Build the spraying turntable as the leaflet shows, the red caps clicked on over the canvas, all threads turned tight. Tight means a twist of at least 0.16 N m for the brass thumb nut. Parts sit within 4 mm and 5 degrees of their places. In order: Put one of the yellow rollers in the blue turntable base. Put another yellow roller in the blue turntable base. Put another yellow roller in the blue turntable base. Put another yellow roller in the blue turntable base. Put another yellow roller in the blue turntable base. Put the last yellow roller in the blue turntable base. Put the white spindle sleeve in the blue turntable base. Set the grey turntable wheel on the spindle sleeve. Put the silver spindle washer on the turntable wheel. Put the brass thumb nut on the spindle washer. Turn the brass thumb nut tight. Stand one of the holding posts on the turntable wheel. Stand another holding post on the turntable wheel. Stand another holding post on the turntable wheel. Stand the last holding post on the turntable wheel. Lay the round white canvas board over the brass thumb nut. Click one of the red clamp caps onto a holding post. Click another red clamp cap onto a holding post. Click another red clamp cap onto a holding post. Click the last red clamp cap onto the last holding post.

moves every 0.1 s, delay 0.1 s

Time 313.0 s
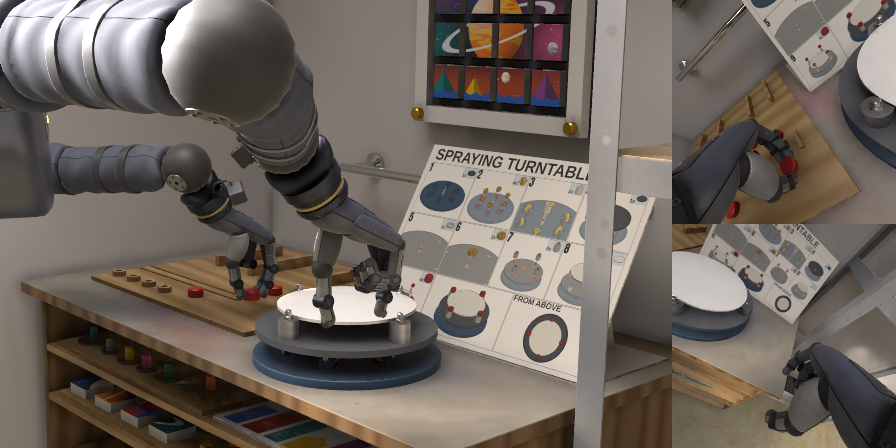C511 R503577537500600500582500557036t515512624i515581625m506543575r490540566l478539559e478507445 L466600658500600499424499435019t515471624i524437626m506437625r490460561l479460555e372557675

L515462481
L523475471t501489497r500499497l500499498
L529488464e548518482
L531495462500501500500
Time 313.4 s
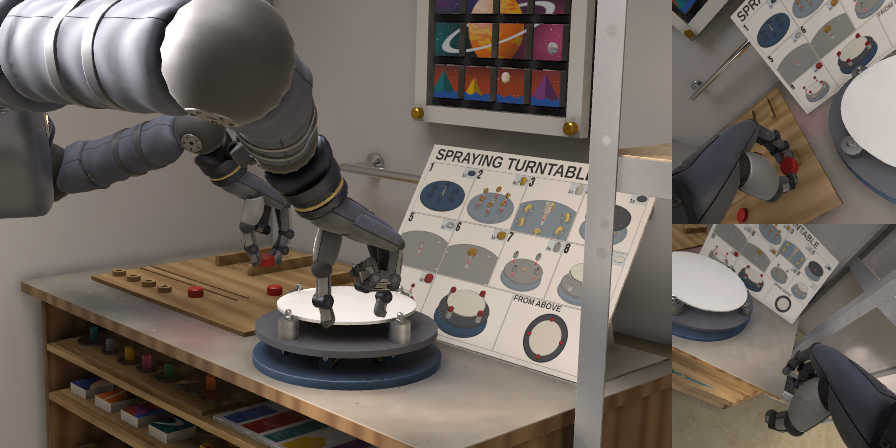C511 R503577537500600500582500557036t515512624i515581625m506543575r490540566l478539559e478507445 L472587651500600499424499435019t515471624i524437626m506437625r491460558l479460553e385560673

L531498462500503500500r499499499l500499499
L531500461500504500500
L531500461500504499500
L531500461500504499500r500499499
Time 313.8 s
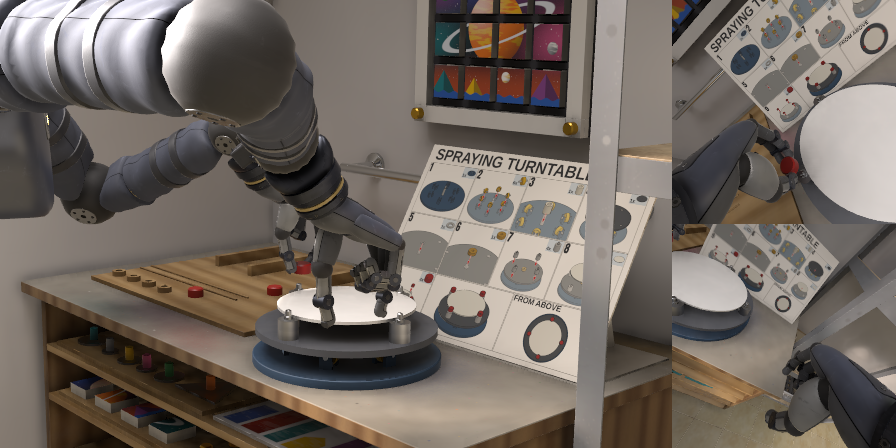C511 R503577537500600500582500557036t515512624i515581625m506543575r490540566l478539559e478507445 L488586631499600499421499439019t515471624i524437626m506437625r490459557l478459551e405566663

L531500461500505500500
L530500461500505500500e535498474
L530500461500504499500e533495474
L531500462500504499500
